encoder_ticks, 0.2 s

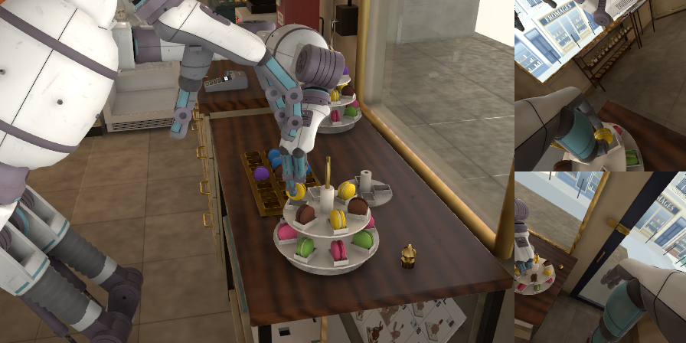R joints 56 80 23 114 87 -107 20, 504 -548 1302, -1 0 -100, 100 1 -1, 119, tips 21 -14 152, 30 130 154, 6 130 155. L joints 114 15 -83 93 107 -65 -35, 617 -222 1023, 0 0 -100, 32 95 0, 8, tips 21 -38 153, 24 -79 155, 9 -55 82. Torso joints 426. Base. Camera 532 -1166 1563, 0 88 -47, 100 -2 -4
2687,2956,2310,3344,3034,832,2279,119,21,-14,152,30,130,154,6,130,155,3349,2220,1104,3108,3264,1309,1652,8,21,-38,153,24,-79,155,9,-55,82,426,0,0,2048

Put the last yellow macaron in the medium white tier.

2686,2955,2311,3343,3034,831,2278,119,21,-14,152,30,130,154,6,130,155,3349,2221,1104,3109,3262,1312,1654,0,22,-44,152,24,-73,154,9,-55,81,426,0,0,2048
